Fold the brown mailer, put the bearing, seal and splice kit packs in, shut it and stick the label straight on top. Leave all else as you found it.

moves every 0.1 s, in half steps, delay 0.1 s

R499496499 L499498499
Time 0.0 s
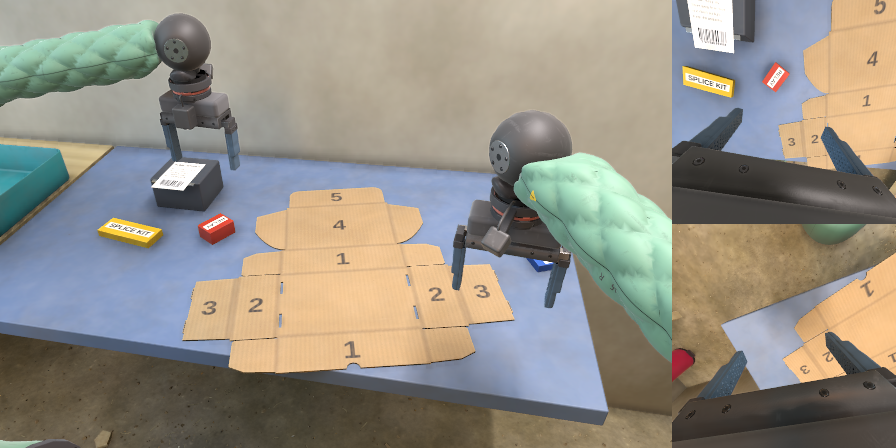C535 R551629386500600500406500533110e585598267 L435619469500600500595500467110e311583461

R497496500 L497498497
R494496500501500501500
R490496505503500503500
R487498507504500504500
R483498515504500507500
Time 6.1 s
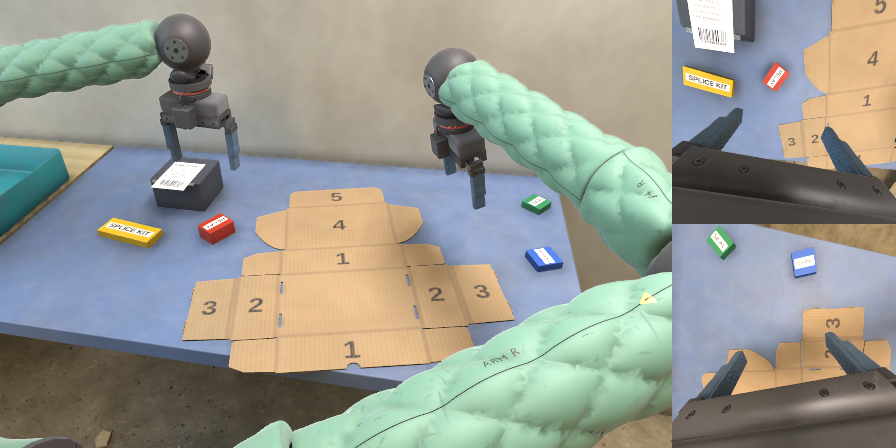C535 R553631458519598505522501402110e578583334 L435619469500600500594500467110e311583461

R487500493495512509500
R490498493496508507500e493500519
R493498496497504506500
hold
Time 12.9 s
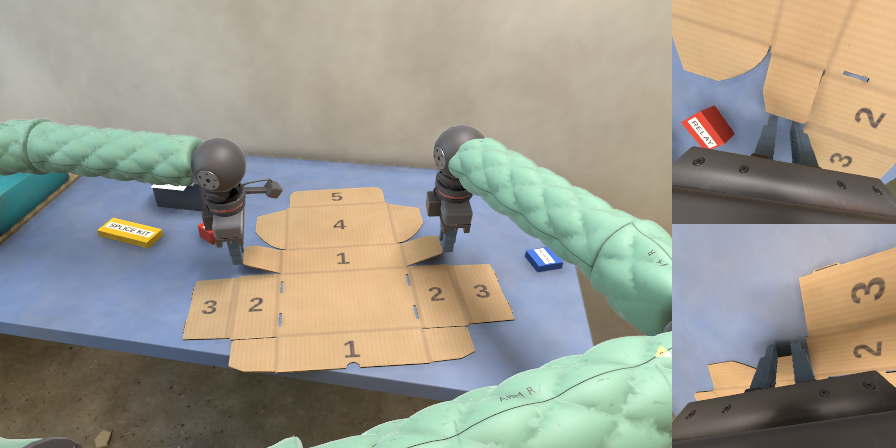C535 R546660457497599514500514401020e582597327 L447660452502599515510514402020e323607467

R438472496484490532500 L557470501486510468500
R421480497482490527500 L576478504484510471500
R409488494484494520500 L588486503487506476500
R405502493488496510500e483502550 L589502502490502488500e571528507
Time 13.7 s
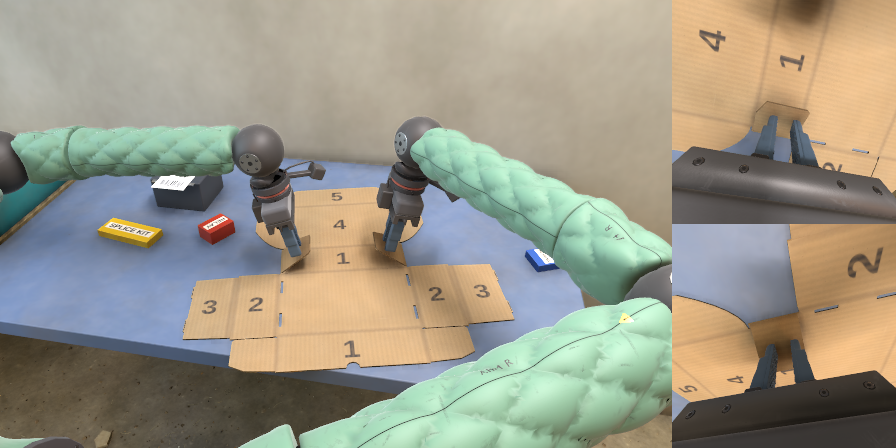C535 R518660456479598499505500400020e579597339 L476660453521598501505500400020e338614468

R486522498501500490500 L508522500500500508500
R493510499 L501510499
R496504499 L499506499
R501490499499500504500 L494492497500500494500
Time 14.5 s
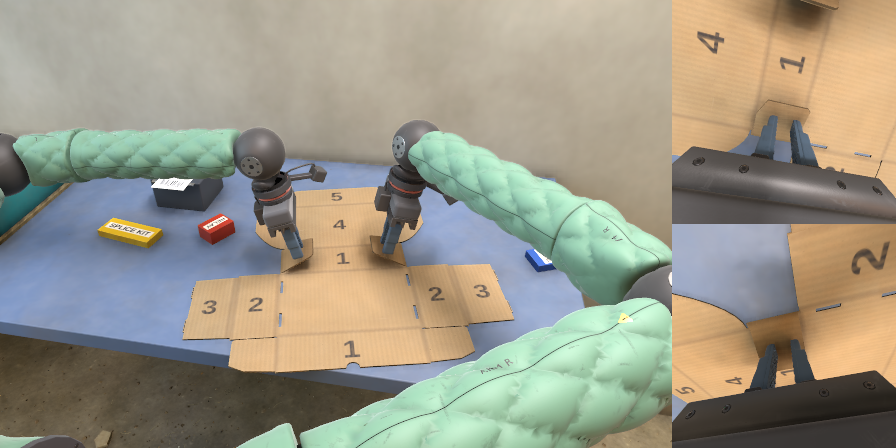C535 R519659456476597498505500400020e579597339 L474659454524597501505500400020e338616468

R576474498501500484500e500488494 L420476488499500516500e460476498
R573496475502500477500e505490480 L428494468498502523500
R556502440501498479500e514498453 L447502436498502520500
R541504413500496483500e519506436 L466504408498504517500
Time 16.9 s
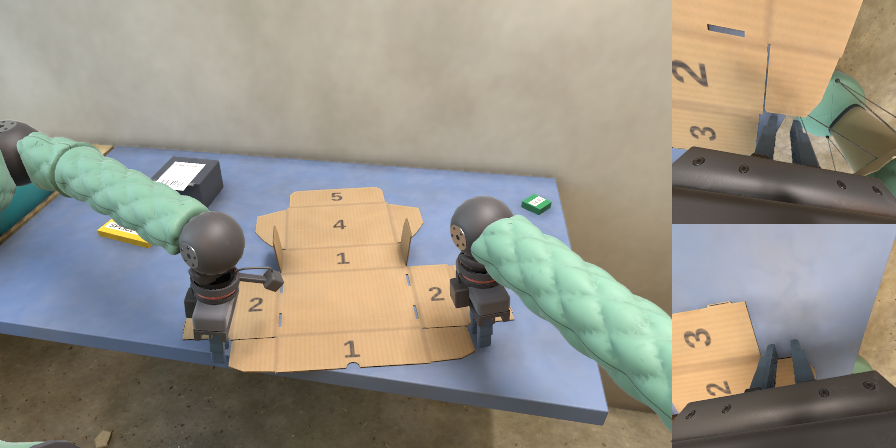C535 R552667402510599498511497401020e588605284 L447667397490599497498497400020e347610467

R486498498 L513500498
R487498499
R490498499501498501500 L504498498
R490494499514498502500 L504494498511500497500
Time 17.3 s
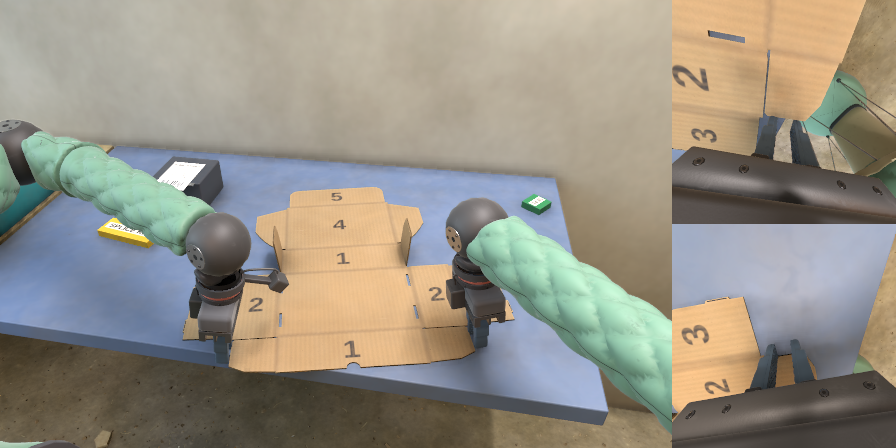C535 R551667402511599499511498401020e588605284 L448667397488599498499498400020e350610467

R490490499524502504500 L506490500525498496500
R490482496527510503500 L506484497527490498500
R487478496521518506500 L507478498523482497500
R484472499512514517500 L508472500512486484500
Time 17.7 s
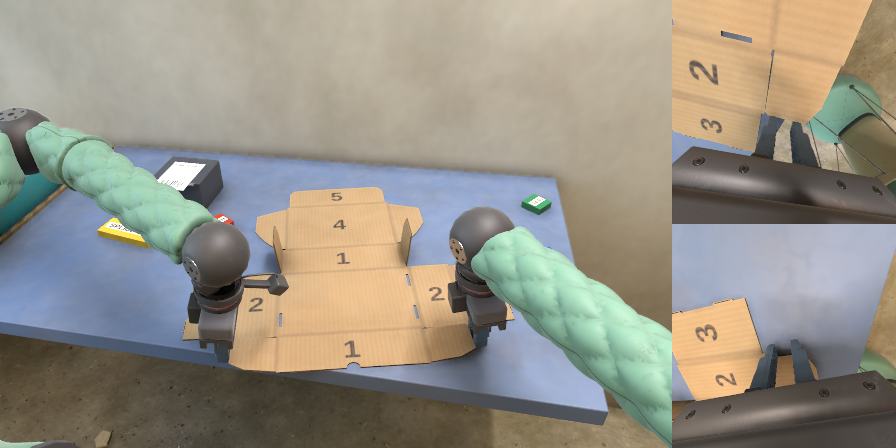C535 R551665402511598513506513401020e587607277 L448666397488599512504512401020e355604466

R482468499501506528500 L511466503505494472500
R475462501495498534500 L517462502498500465500
R467460499491494533500 L526462502493504466500
R448466497487492531500 L547464503489508465500
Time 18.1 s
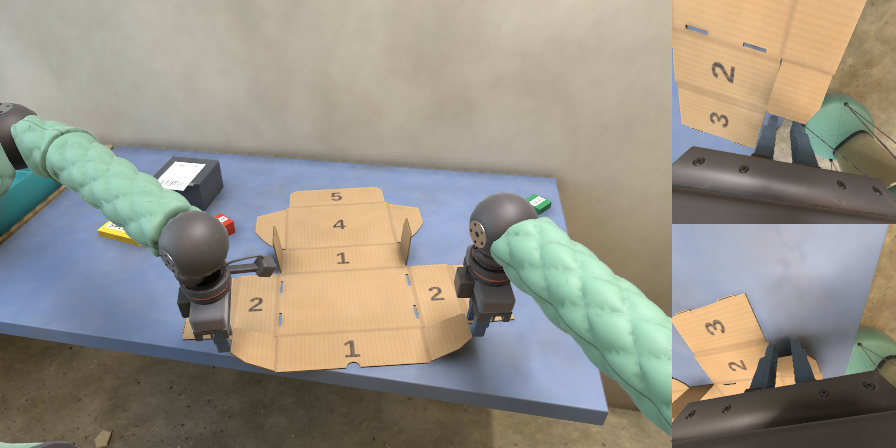C535 R548659402494599514500514401020e587608274 L450659397504599514510513401019e350601467

R426474496482490530500e504482545 L569472502486510468500
R412484497482492525500e504480554 L585484503487508473500
R408492495486496517500e503482552 L591494503487506482500
R408512493492498506500 L586514502491502495500
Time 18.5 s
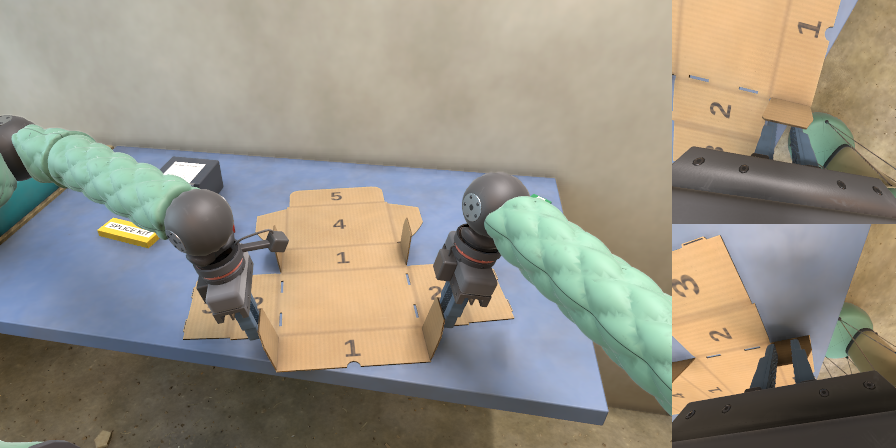C535 R534655401476597501504502400020e587605280 L465655398524597504505503400020e348607467

R421530494498498493500 L574532501497500506500
R443540496500500486500 L552540500500500511500
R465538497500500486500 L531538499500500511500
R480528498501500490500 L514528500499500510500
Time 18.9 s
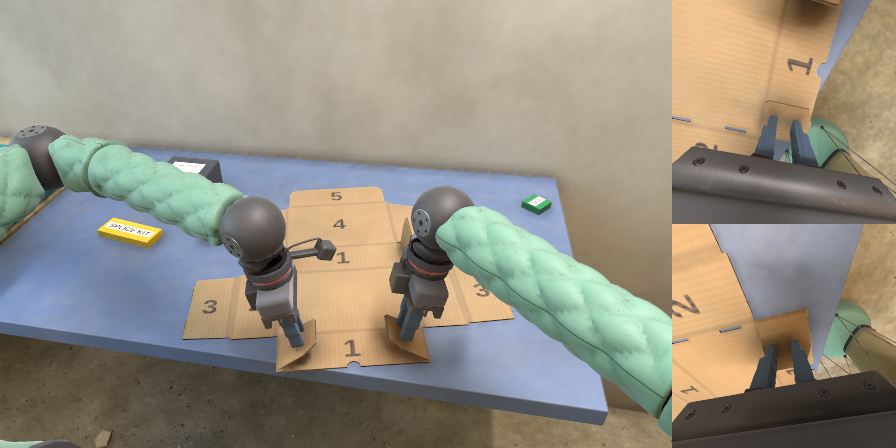C535 R520662401480598499505499400020e588603288 L479661399519598501505500400020e361612466

R490514499501500493500 L504516498
R496506499 L500506500
R499500499500500500500 L496500499
R504482498500500511500 L490482499501500490500
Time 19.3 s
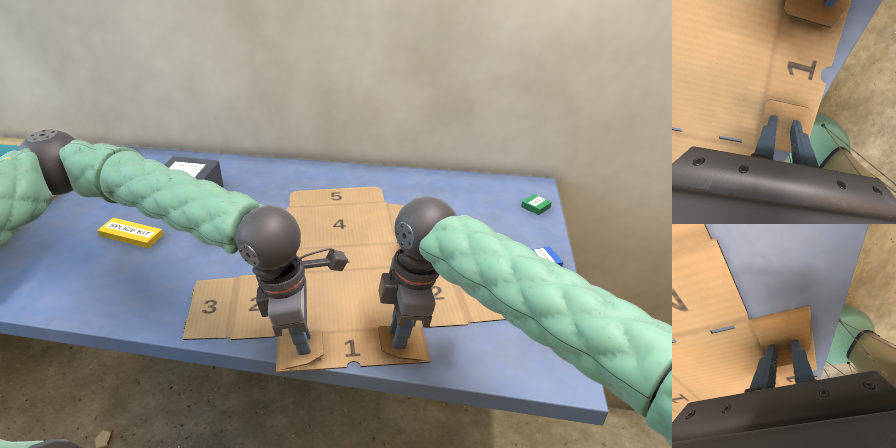C535 R518665401485599499505500400020e588603291 L481665399516599500505500400020e365614465

R514462500499500518500 L480462498502500483500e462494508
R535448500 L460448498501500487500
R544440503500500506500 L442446495
R506436514500500503500 L428464492499500513500
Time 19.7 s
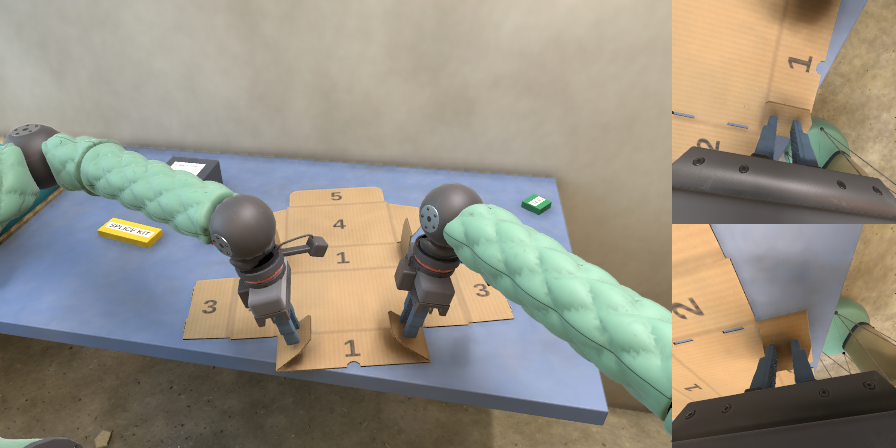C535 R523658401476597499505500400020e588603287 L475658399524597501505500400020e359611466

R454436528500500503540 L428484492498500526540
R415466546499500501540e497464591 L455514493498500531540
R404496558499500501540e493464606 L484532493498500528540
R406516562500500500540 L515530495500500511540e537506496
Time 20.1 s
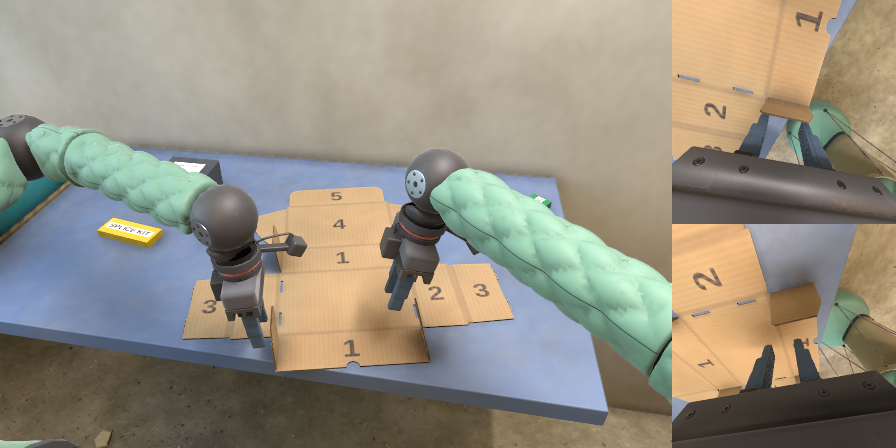C535 R514649408474597498504500400039e587599295 L464657397508600500505500400053e354607467

R407520561500500500540 L528514499500500494530
R405524559503500500536 L520502499501500490500
R412532555e476496610
R442548536e482508577
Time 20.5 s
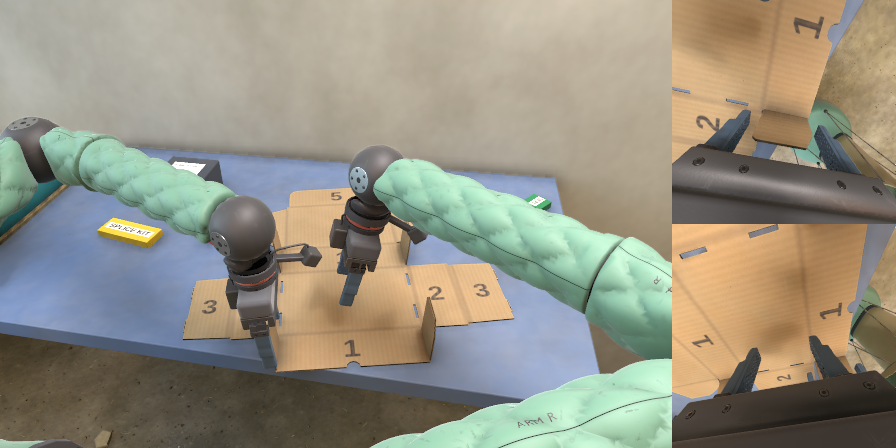C535 R495654421474597499505500400079e584594318 L468660397508600500505500400090e359608466

R472562515500500500500e491520544 L500498497
R494550500e499522516
R500530497
R499514499 L497496500
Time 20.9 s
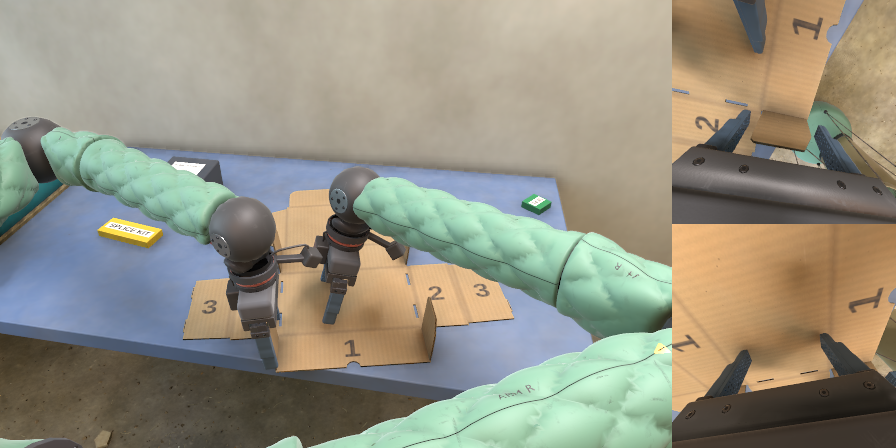C535 R490665424474597498505500400096e582596328 L469660397509600500505500400090e359608466

R497514500
R497512500
R497518500
R497520500
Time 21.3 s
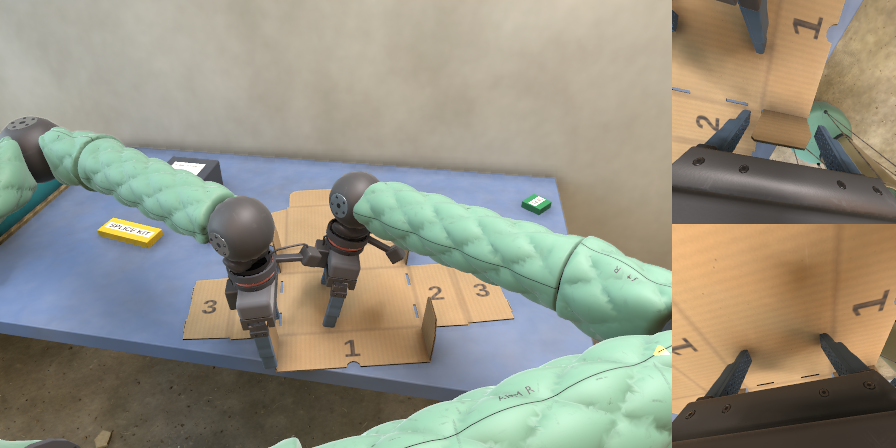C535 R490666424475597499505500400096e582597328 L468660397509600501505500400090e359608466

hold
hold
hold
L499496507
L499494516
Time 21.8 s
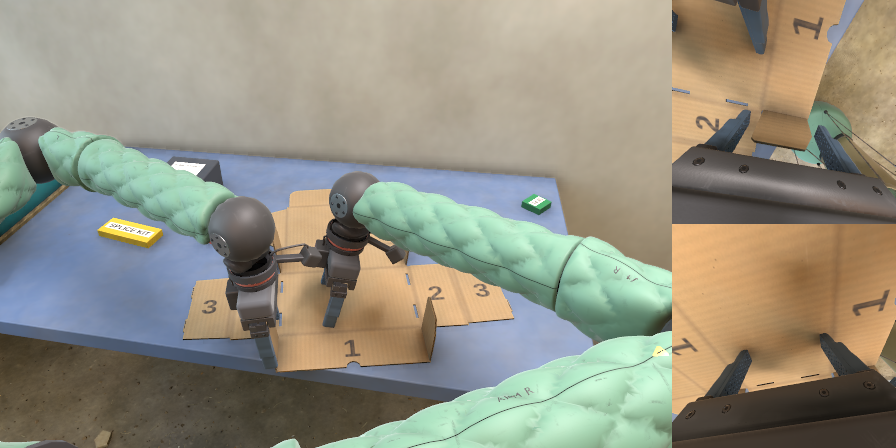C535 R490666424475597499505500400096e582597328 L468660397509600500505500400090e359608466

L499482521
L498466523
L497452530
L496448543
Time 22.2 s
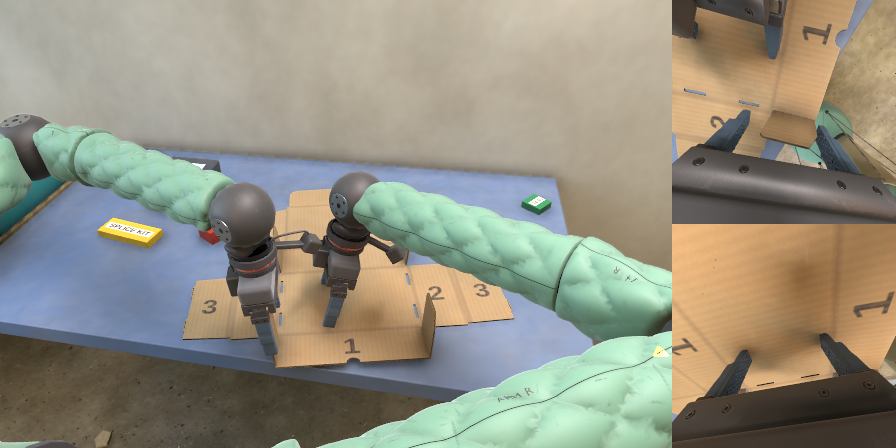C535 R490666424474597499505500400096e582597328 L468656402509600500505500400090e357607466

L496448560
L493456571
L494474579
L492490584
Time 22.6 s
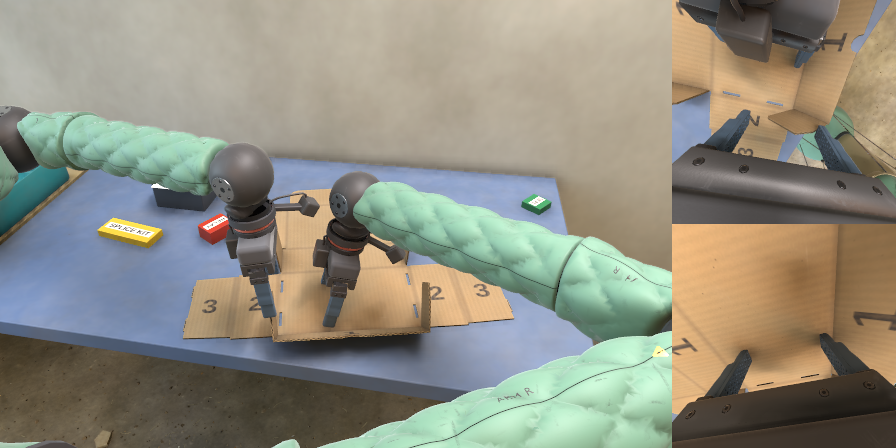C535 R490666424474597499504500400096e582597328 L468647413509600500505499400091e351603467

L494508574
L495518561
L497524544
R499512499 L498524528e494508500
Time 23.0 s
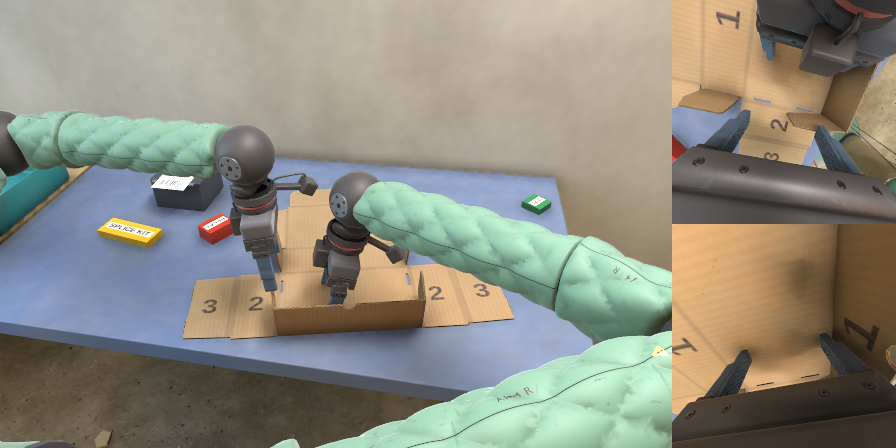C535 R490666424475597499504500400096e582597328 L467649427509600499505499400090e344605467

R499476501501500501500e499492501 L498516520e496506499
R497432503503500500504e498476496 L497510511
R497392500e497464494 L496508507
R495382490503498500512e497462489
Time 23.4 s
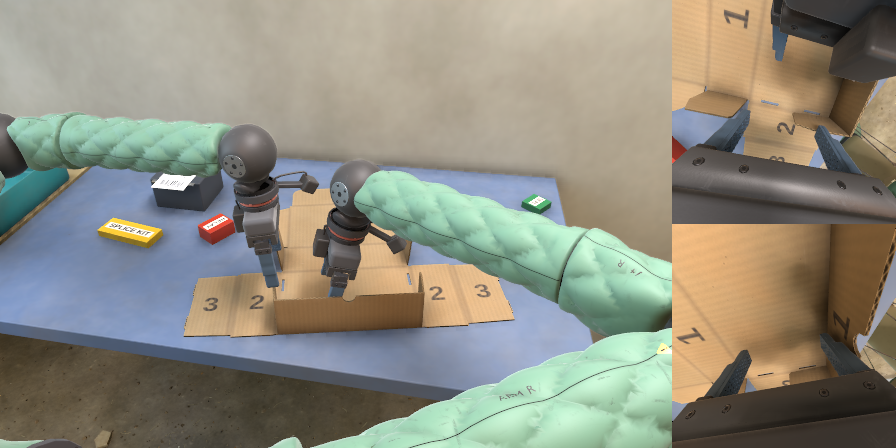C535 R490658425474597500504501400097e582595327 L467650431509600498504498400091e342606467

R499414466
R500458448
R500518456
R499564477
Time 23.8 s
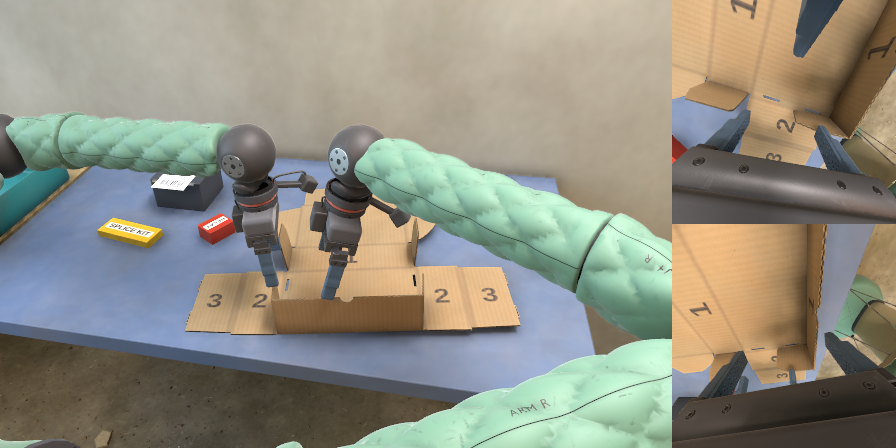C535 R490644418474597501505502400108e583590321 L467650431509600499505498400090e342606467

R497594503e501534520
R498598517e498530528
R496570521
R496538513 L497508500504500501500
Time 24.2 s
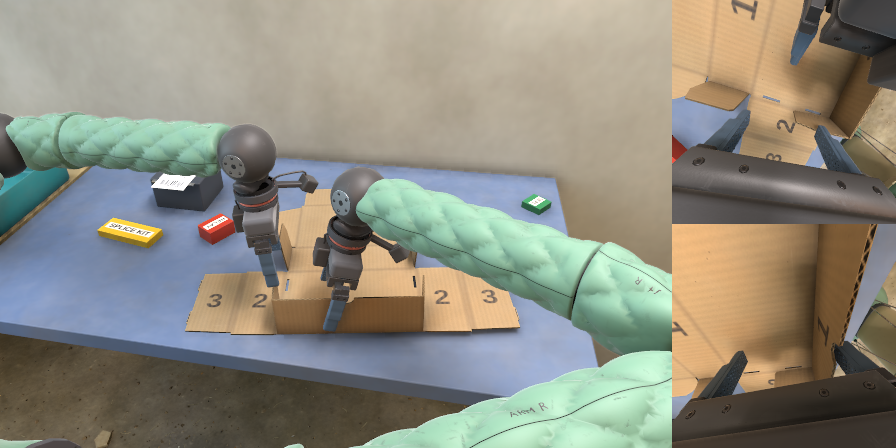C535 R490663419474597500505502400108e584595322 L467650431509600498505498400090e342606467

R496516507
R497514503 L496504502
R499514501 L493484513
R499518501 L495464531504500501520
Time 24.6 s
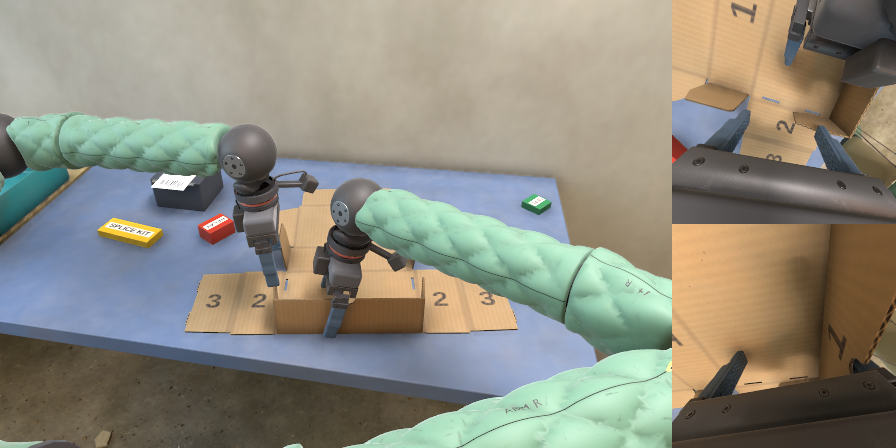C535 R490667420474597501505502400109e583598324 L467650432509600499505498400090e342606467

L495466567
R497518500 L495488592e483500500
L494524591e479518502
L495550564
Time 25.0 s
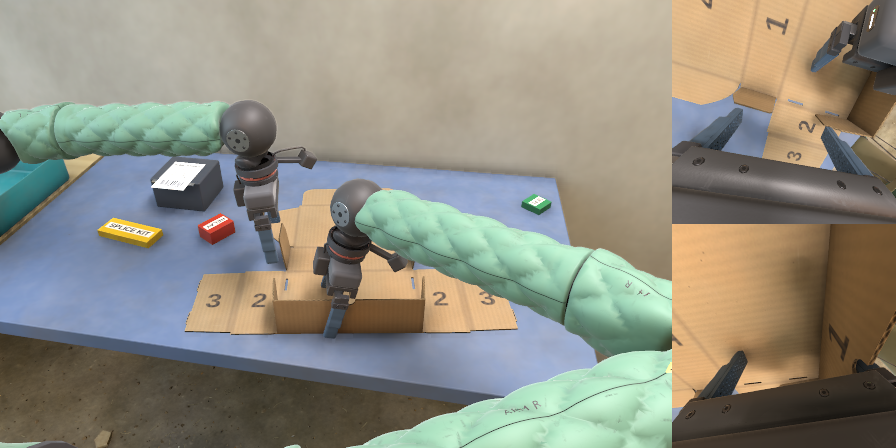C535 R490667420474597501505502400109e583598324 L466646446508600500505500400110e339604467

L495570531
L497568506
L500544489
L500512483
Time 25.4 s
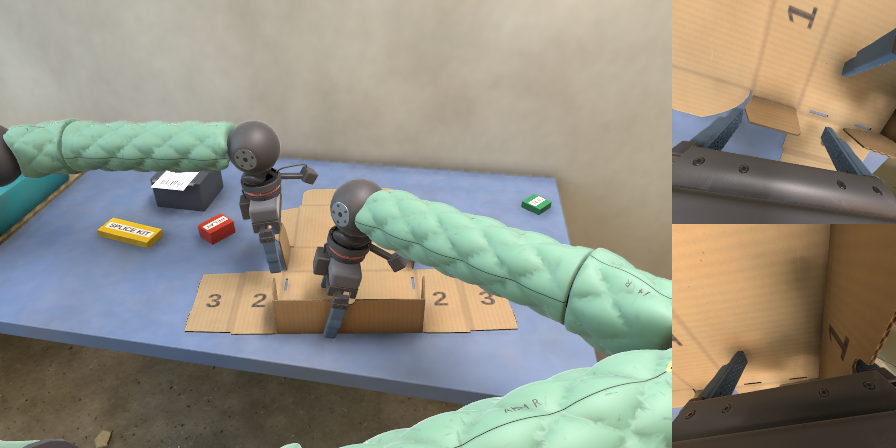C535 R490667420474597501505502400109e584598324 L466660452508600500505500400110e337611468

L499484480
L499466480
L499452472e508476500
L500446459e511472500
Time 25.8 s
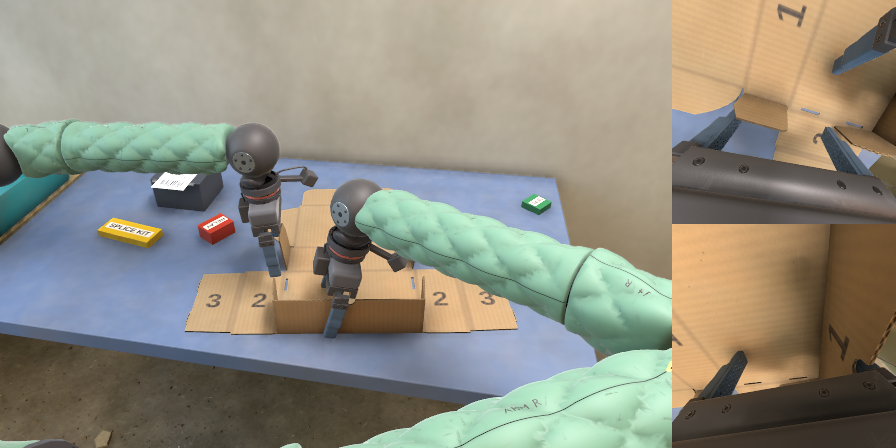C535 R490667420474597501505502400109e584598324 L466656448508600500505500400110e337611468

L501448443e521472498
L502460431
L502476422
L502490419
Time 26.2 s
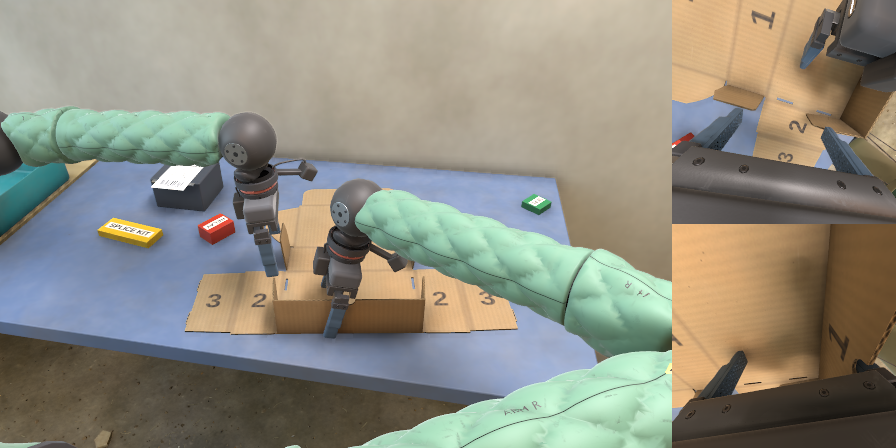C535 R490667420474597501505502400109e584598324 L467647436509600501505500400110e340604467

L502506428
L501516441
L500520462496500502500
L501518479494502503500
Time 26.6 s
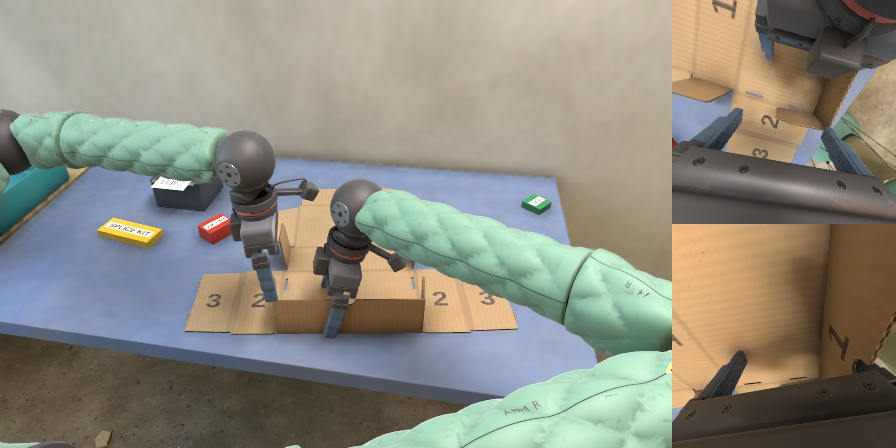C535 R490667420474597501505503400110e583598324 L468649422508600501506500400108e346604467

L500518489
L498518493499502501488
L497518494
R499516499497502497500 L497520497504500501500e506504500
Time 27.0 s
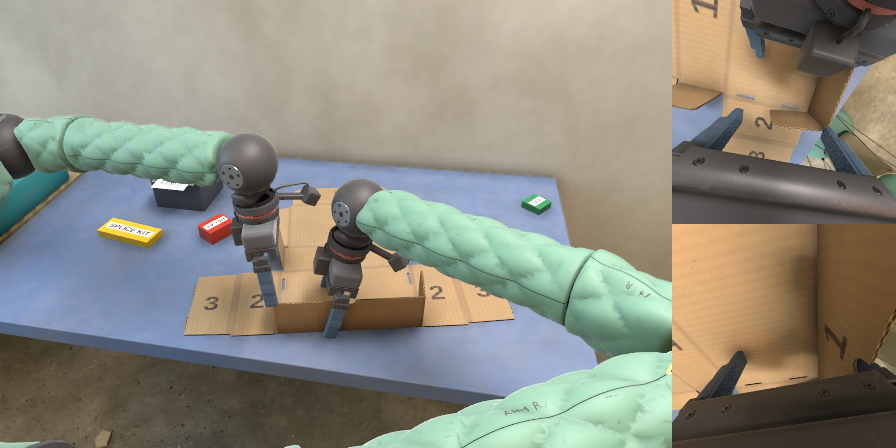C535 R490667420473596501506503400110e584598323 L468650420508600496505495400104e347606467

R499506499 Le506500500
R501486496
R513448495497502497500
R528406496496502496500
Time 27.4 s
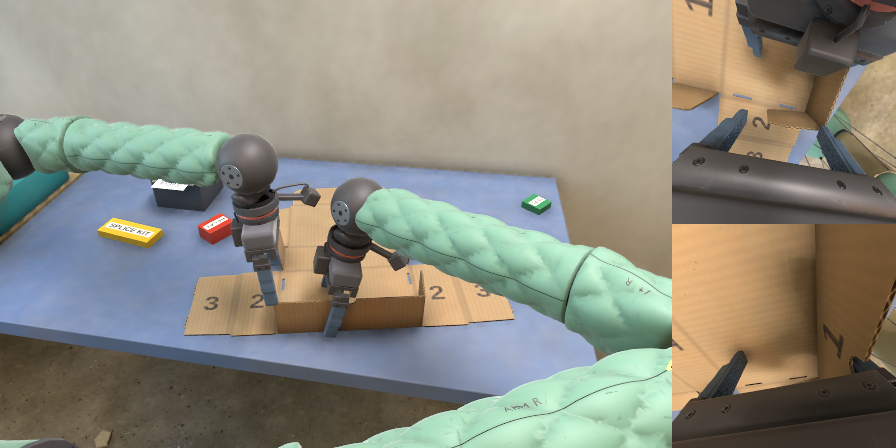C535 R490665420474597500505502400108e584597324 L468650420508600494505494400097e347607467

R540388499497500494500e498464482
R551396501498500493460e498466479
R575432505500500486460e501480476
R601470510499500480460e504494476 L497518506
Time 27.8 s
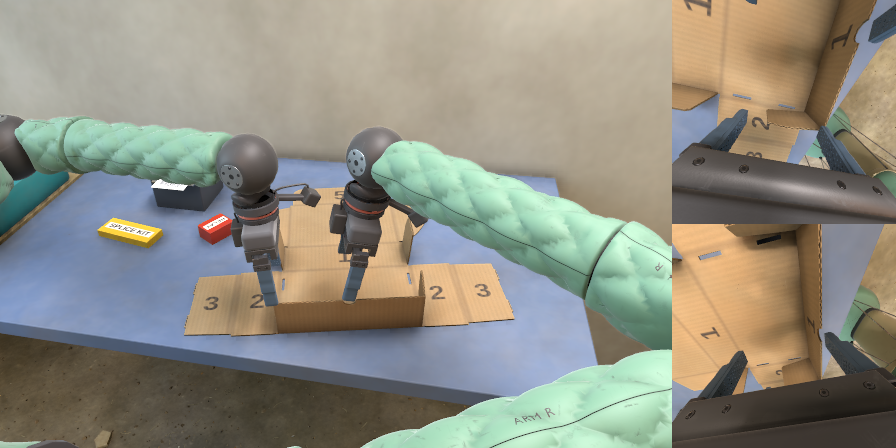C535 R500645420478598499505500400107e584591318 L468650420508599494505494400097e347607467

R615494512501500479460e505502474
R616498514501500479460e505506477
R616502514501500479460e505508480
R621506515501498479462e504510484
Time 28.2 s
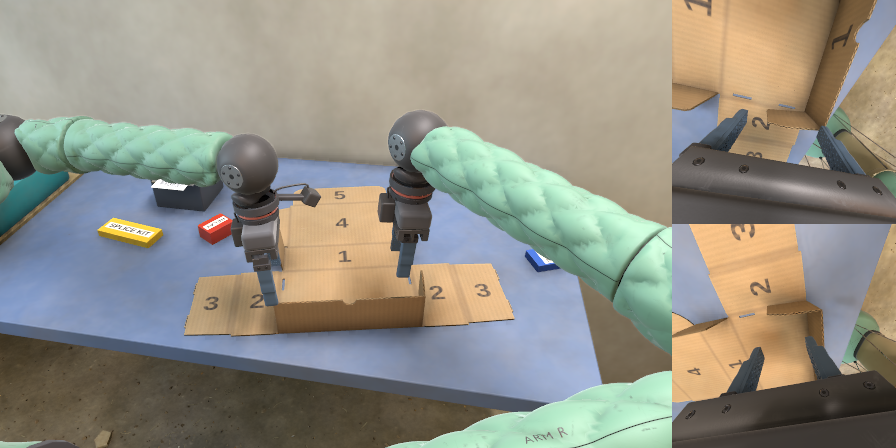C535 R523643423492600499505500400047e585590312 L468650420508600494505494400097e346607467

R618518515500496483500e504512487
R614530517500496486500e503516494
R609538518498494487500e503518500
R607544518500494489500e503518500
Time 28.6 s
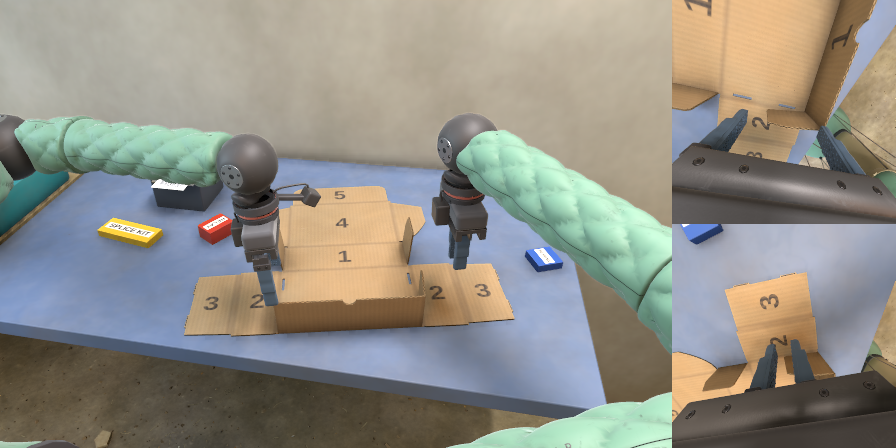C535 R548648426503600499507499400020e586592307 L468650420508600494505494400097e346607467

R601548518500494489500
R592550516500494489500
R557534510
R521512504
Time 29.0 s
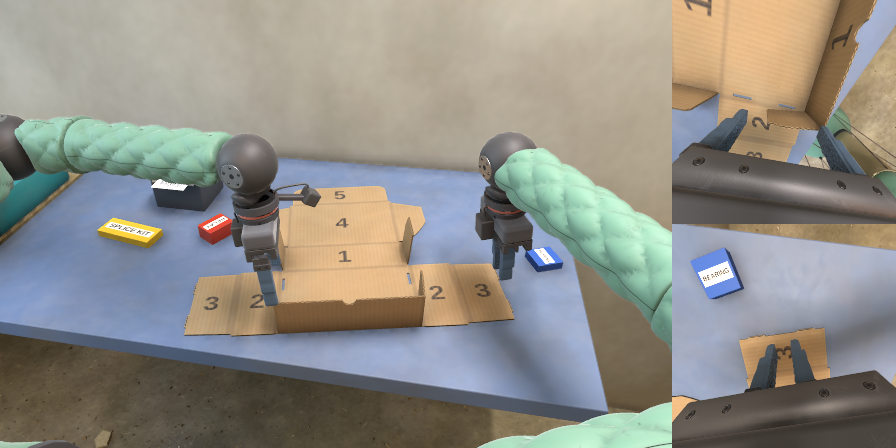C535 R568657430510600498511497401020e586596307 L468650420508599494505493400097e346607467

R500500500
hold
hold
hold
hold
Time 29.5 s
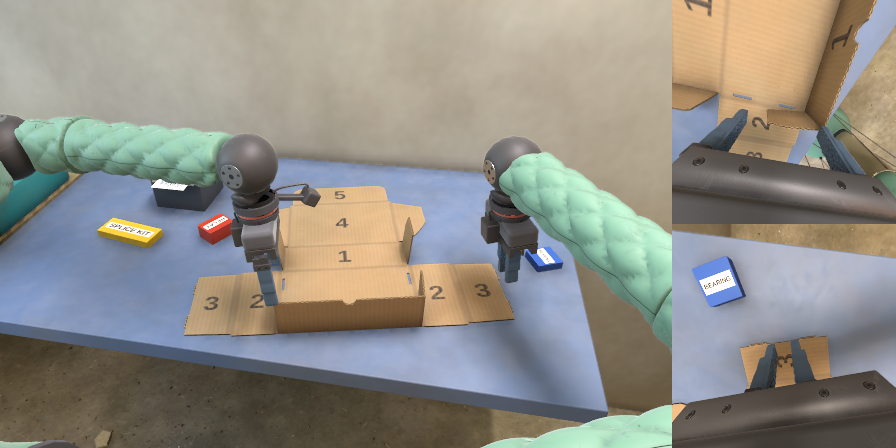C535 R569658430510599499512498401020e586597307 L468650420508599494505494400097e346607467

R499498501
hold
hold
hold
R462472491500504503500
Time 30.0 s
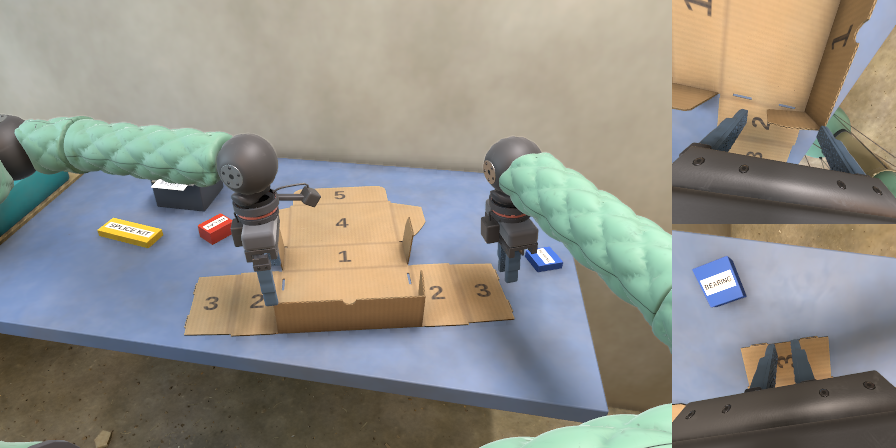C535 R569658430510599499512498401020e586597307 L468650420508599494505494400097e346607467

R423448485502508507500e497484506
R396438482502508510500e496480510
R389446480502508510500e496482513
R385454479502508510500e495486520
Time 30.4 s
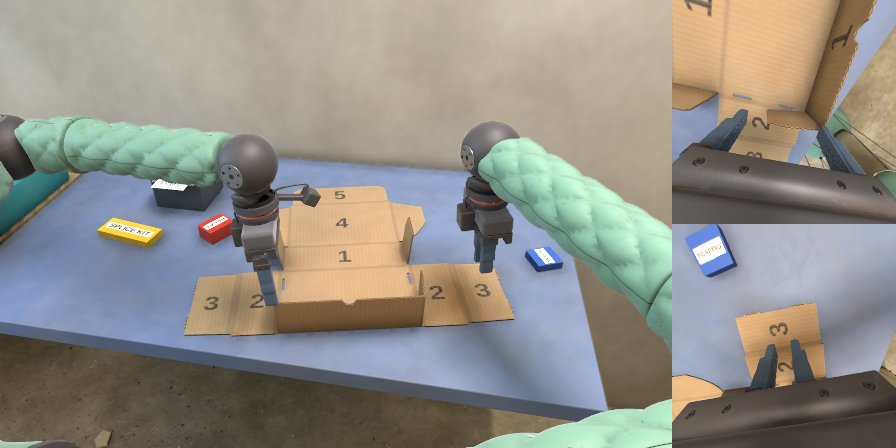C535 R554649428506600500507499400020e586594307 L468650420508599494505494400097e346607467

R386462481500506511500e496486518
R383474481499504516500e496490521
R383486481499502518540e495494526
R382494479498500520540e497500527
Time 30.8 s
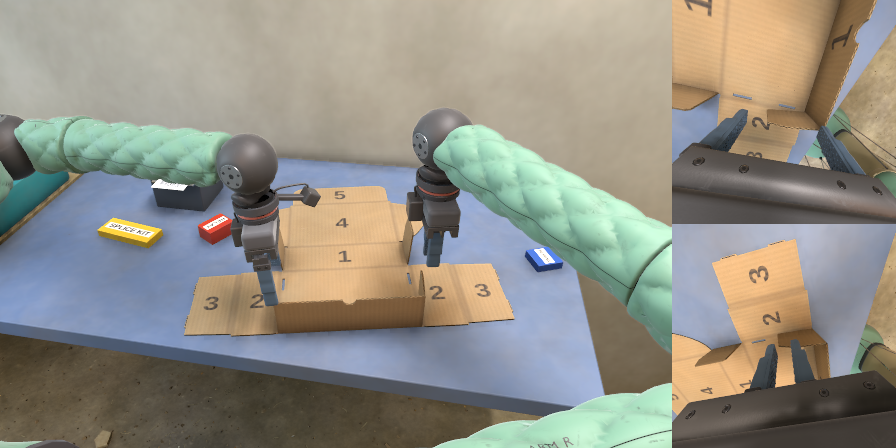C535 R531643424497600500503500400020e585591309 L468650420508599494505494400097e346607467

R382496479499500521540e495498528
R381498481499500524540
R383500481499500524540 L497518506
R389510483501500520534 L497518509
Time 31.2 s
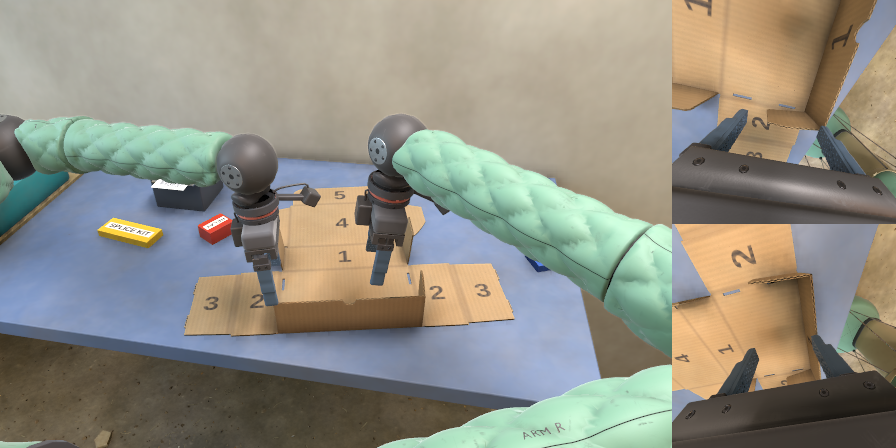C535 R507643420482598499503500400085e584590313 L468650420508599494505494400097e346607467

R399522487503500514500e493506540 L497518511
R435548493e495512531 L497518511
R470572499e501522520 L497518511
R496588510e499536524 L497518509
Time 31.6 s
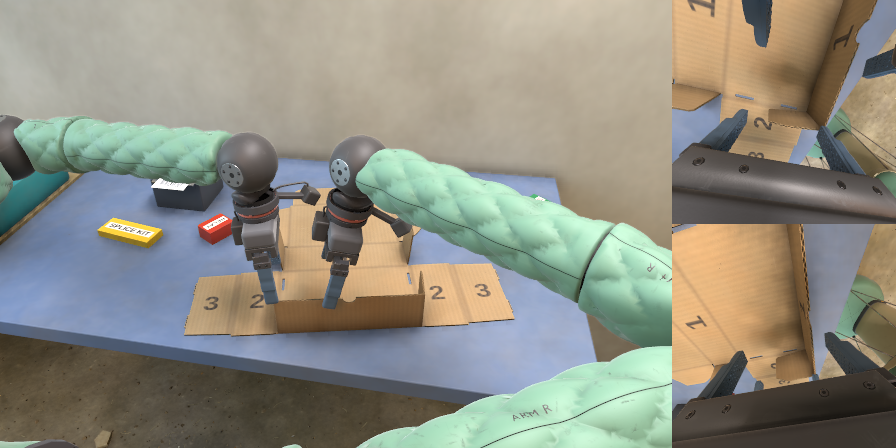C535 R490650418475597501503502400108e583591319 L468650421508599494505493400097e346607467

R499582518e499530527
R499562518 L497518506
R498534514
R497518509
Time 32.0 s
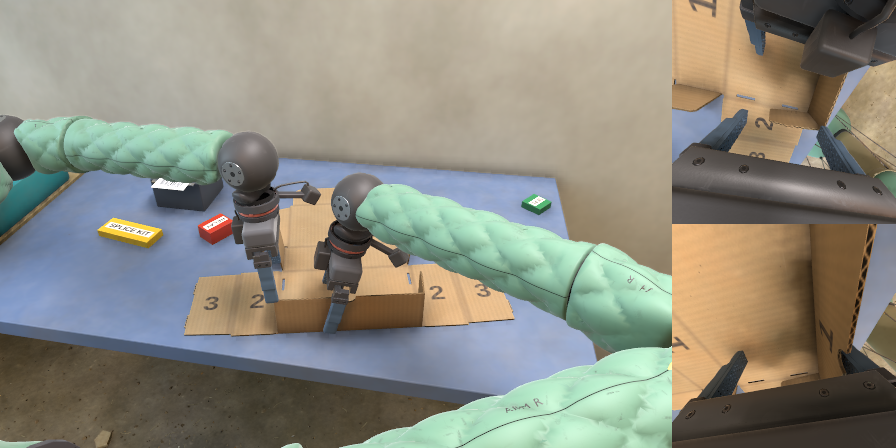C535 R490665421474597501503501400108e583596324 L468650421508599494505493400097e346607467

R497514503
R497514500
R497518500 L497514506
R497520500 L498492517
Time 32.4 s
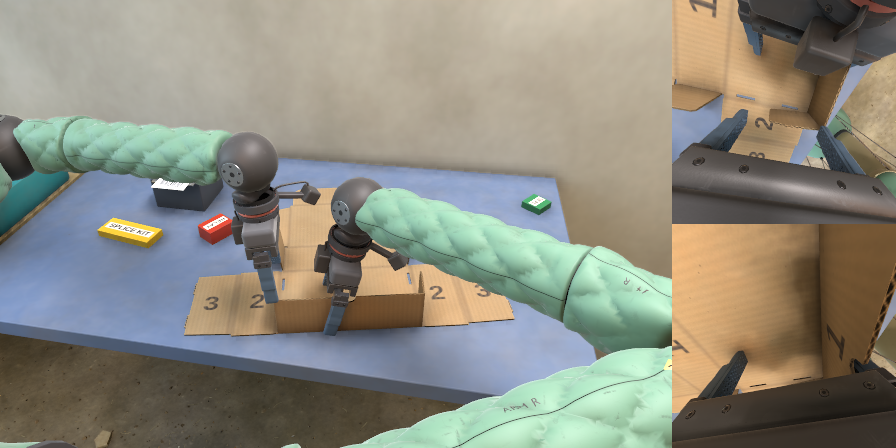C535 R490667422474597502503502400108e583598324 L468650421508600494505494400097e346607467

L497468535509500503513
L498466569e487474499
L496478601e475488501
R497520500 L495492619e475502501
